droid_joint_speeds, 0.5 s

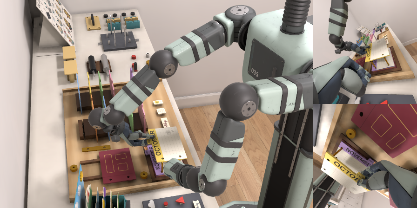R joints 81 -1 5 35 47 -99 -19, 416 -188 94, -93 37 -4, -3 -20 -98, 0, tips 12 34 105, 21 45 106, 5 47 105, -8 36 47. L joints 104 -7 -10 92 -65 -1 -56, 423 13 101, -21 -32 -92, -30 92 -25, 0, tips 18 -37 68, 14 -41 105, 5 -36 63, -8 -34 56. Torso joints 813. Base. Camera 905 812 1087, -36 -71 -60, -89 45 1

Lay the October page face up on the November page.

[-0.21, -0.05, -0.11, -0.27, -0.19, -0.06, 0.32, 1.00, 0.000, 0.000, 0.000, 0.000, 0.000, 0.000, 0.000, 0.000, 0.000, 0.000, 0.000, 0.000, 0.00, 0.00, 0.00, 0.00, 0.00, 0.00, 0.00, 1.00, 0.000, 0.000, 0.000, 0.000, 0.000, 0.000, 0.000, 0.000, 0.000, 0.000, 0.000, 0.000, 0.000, 0.000, 0.000, 0.000]
